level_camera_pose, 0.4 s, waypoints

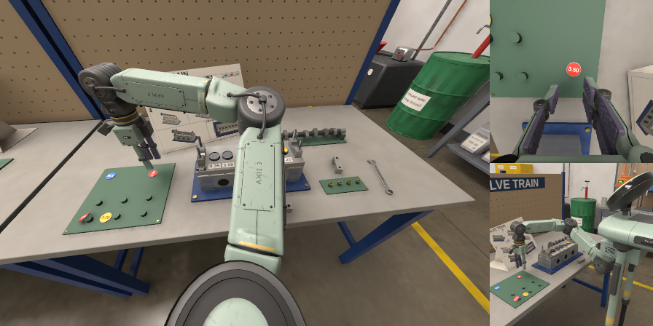R -317 378 397, 1 100 0, -13 0 99, 37. Base. Head -7 45. Camera 460, 0 70 71, 100 0 0
R421594349501600500487500599037 B500500500 E500500

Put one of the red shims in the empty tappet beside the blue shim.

R416603349500600500487500599037
